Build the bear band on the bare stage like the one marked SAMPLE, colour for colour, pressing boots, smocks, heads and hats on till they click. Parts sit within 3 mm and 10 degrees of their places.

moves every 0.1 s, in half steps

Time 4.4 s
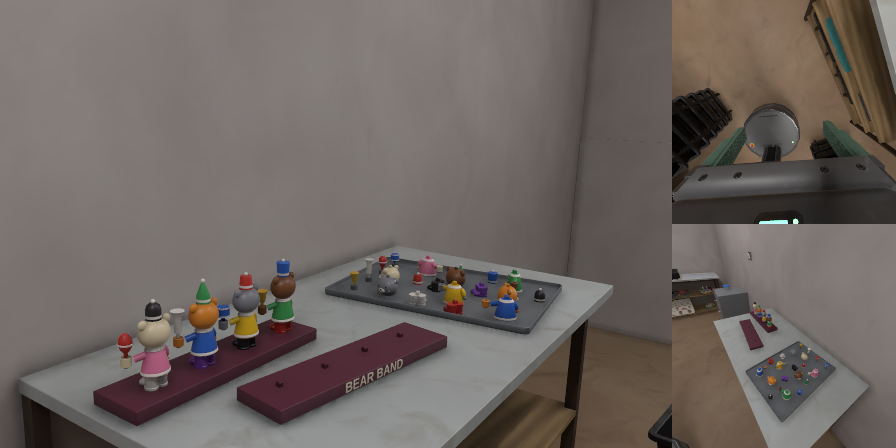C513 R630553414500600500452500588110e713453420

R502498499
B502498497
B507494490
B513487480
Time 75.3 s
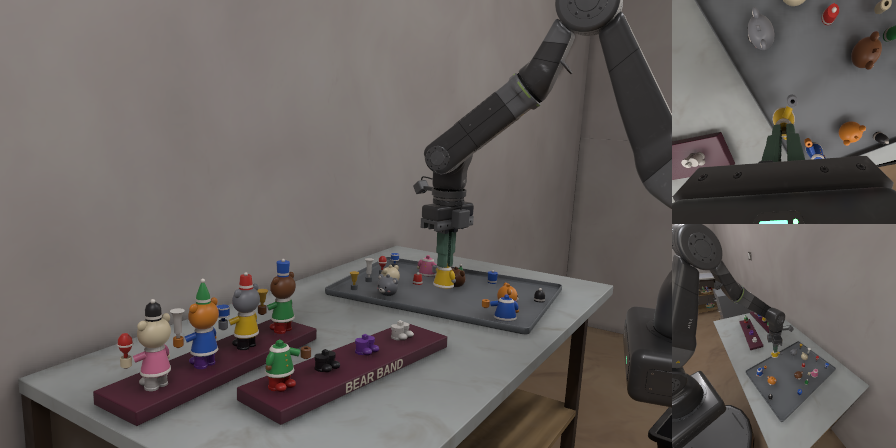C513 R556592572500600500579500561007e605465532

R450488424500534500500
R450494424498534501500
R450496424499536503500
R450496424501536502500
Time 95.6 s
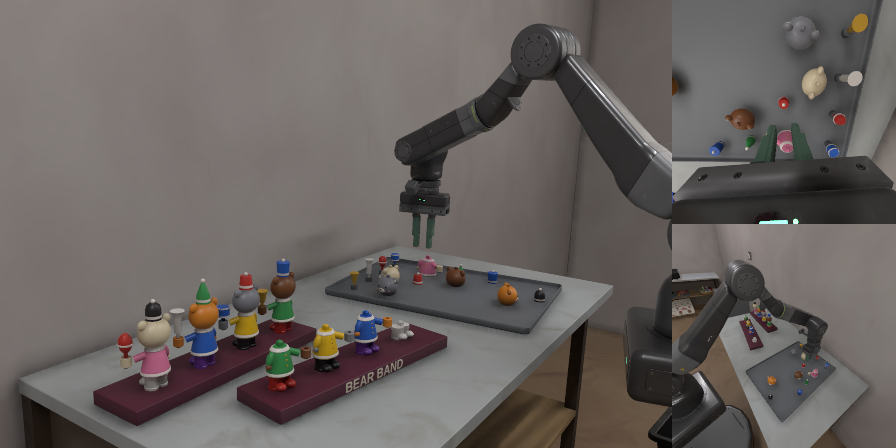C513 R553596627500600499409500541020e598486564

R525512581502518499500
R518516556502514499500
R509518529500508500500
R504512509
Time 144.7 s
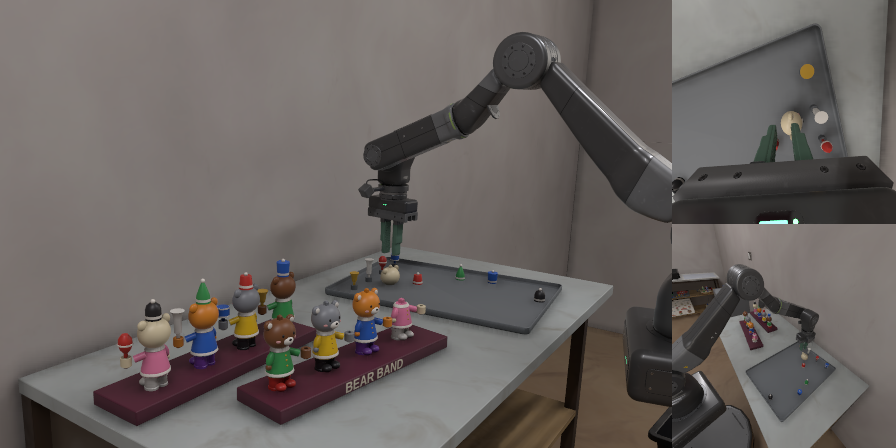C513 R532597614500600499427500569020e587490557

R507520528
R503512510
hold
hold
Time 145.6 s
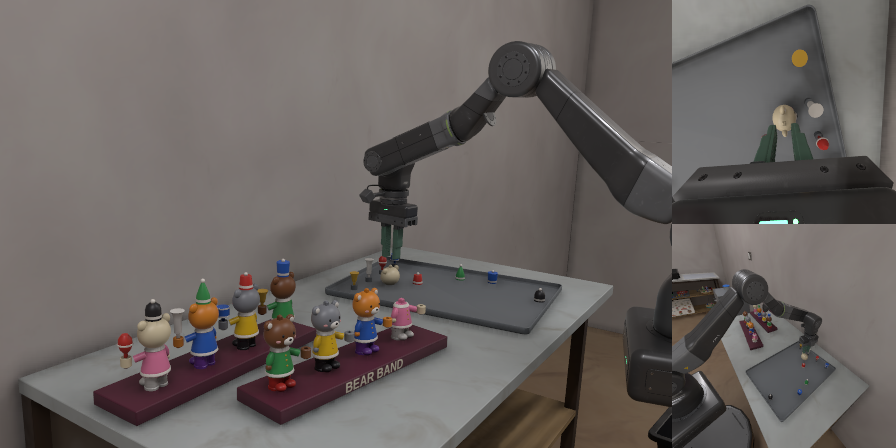C513 R533600618500600500427500569020e586493560

hold
hold
R502508499
R502518499
R502522499
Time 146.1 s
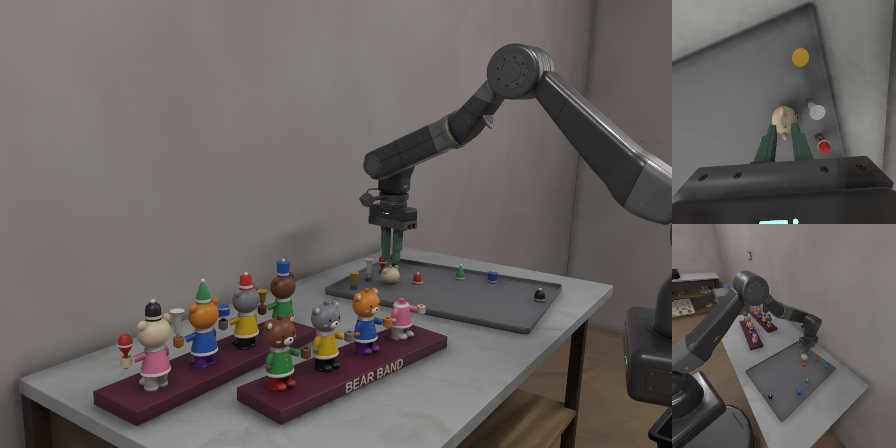C513 R533603618500600500427500569020e586494560

R501520497
R501516497
R501508497
R502502499
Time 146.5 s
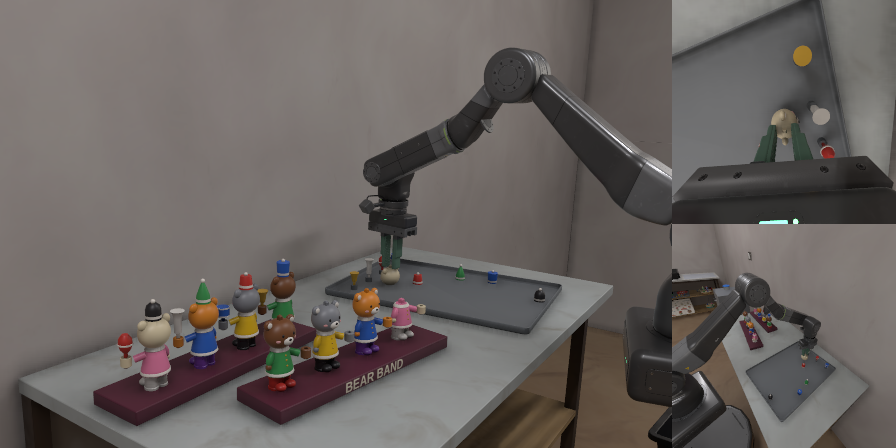C513 R533606618500600500427500569020e585495561

hold
R500498500500500500480
hold
R501498497
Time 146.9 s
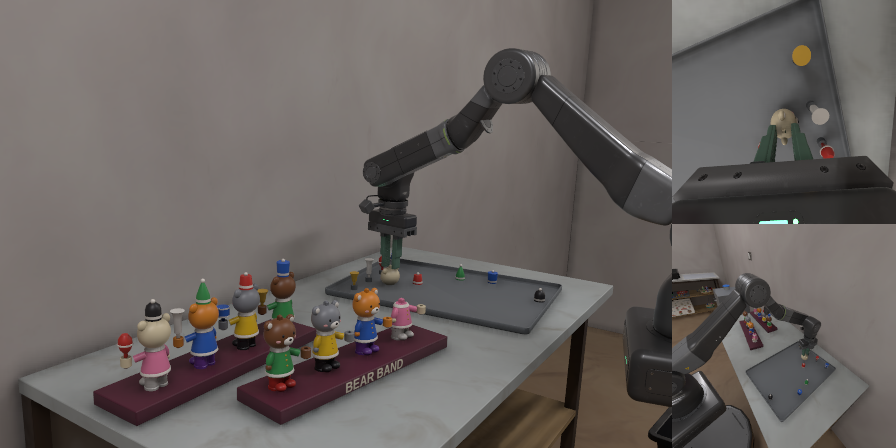C513 R533606618500600500427500569020e585496561

hold
hold
hold
hold
hold
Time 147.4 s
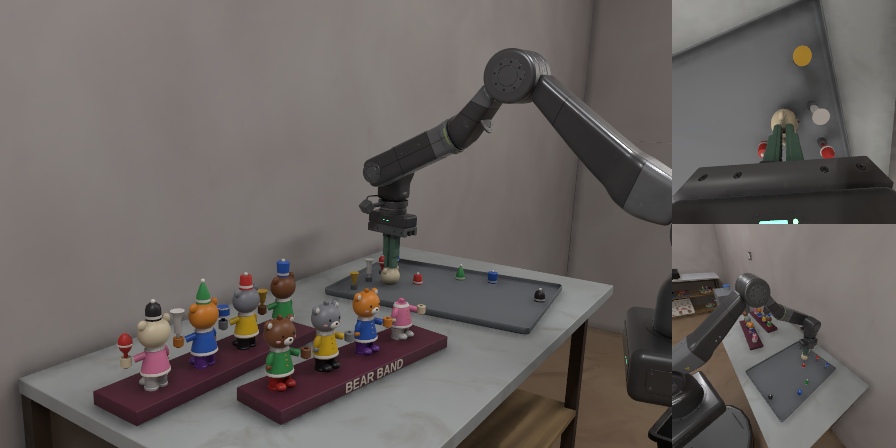C513 R533606618500600500427500569005e585496561

R501480493502512499500
R500462482502528499500
R500452453500552500500
R500456425500574500500
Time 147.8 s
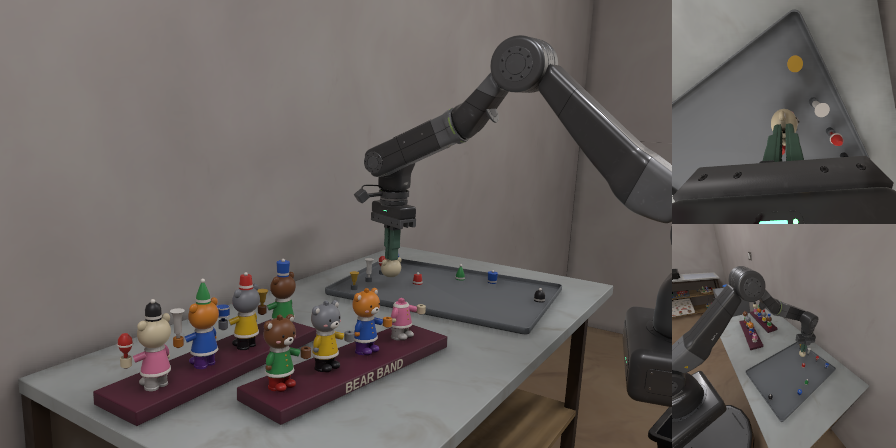C513 R533599611500600500451500587005e587490557

R499462410500582500500
R498468403500584500500
R498472403498586501500
R498474403498588501500
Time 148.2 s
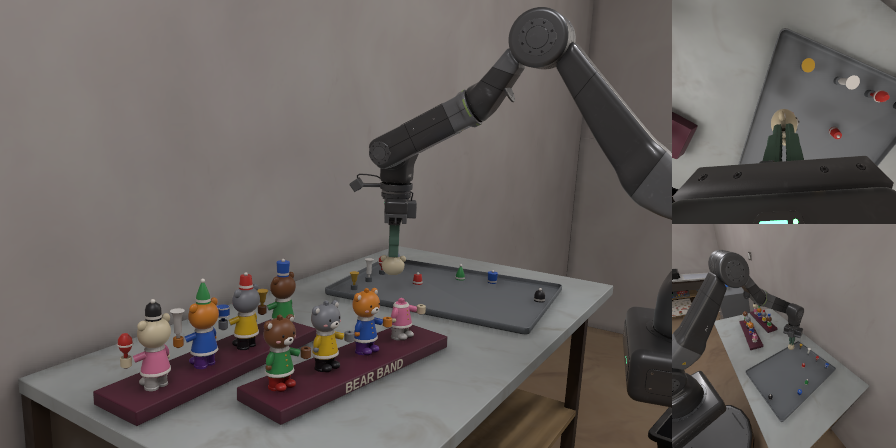C513 R532592590500600500514500599005e590480544

R500474402500588500500
R500474402500586500500
R499474405498586501500
R499474405498586501500
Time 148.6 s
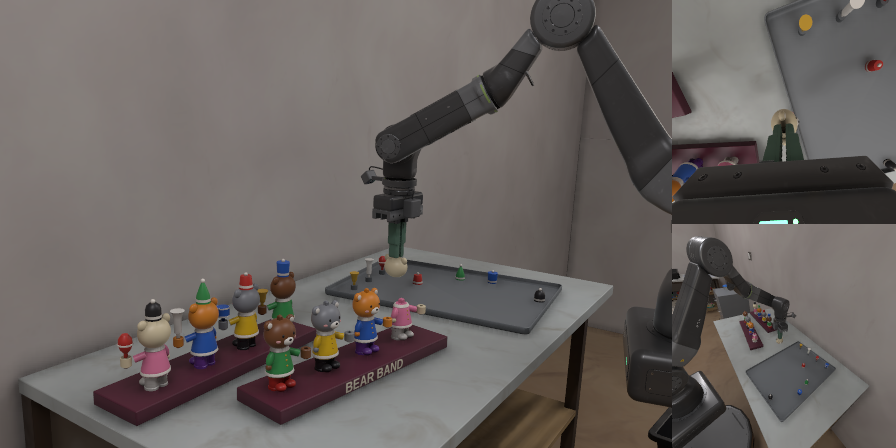C513 R531587568500600500572500569005e594472532

R498474403498588501500
R498474403500588500500
R501474404499586498500
R501474404498586501500
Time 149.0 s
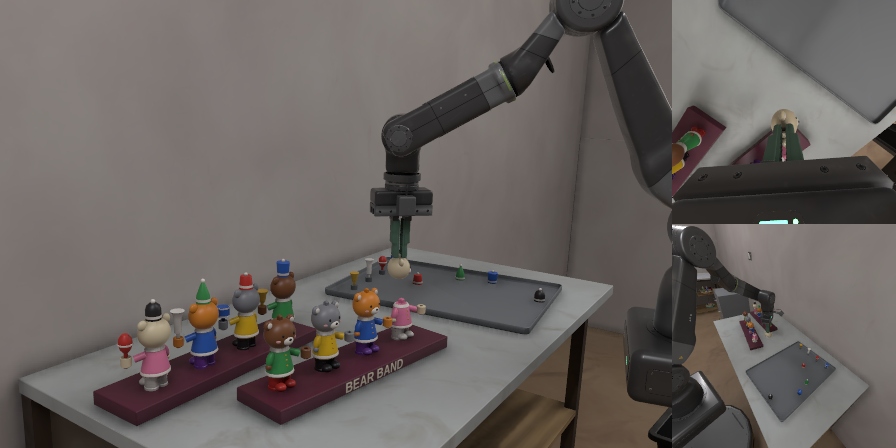C513 R531581547500600501600500510005e599467520

R499476405498588501500
R499480405498586501500
R500492411500580500500
R499502423500572500500
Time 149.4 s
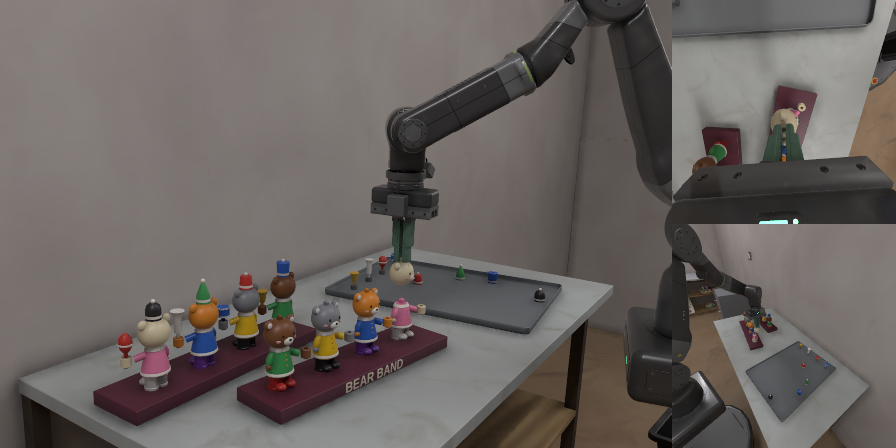C513 R530579526500600501586500449005e602464511

R500514449498554501500
R502520477498534501500
R502514495500518500500
R502504499
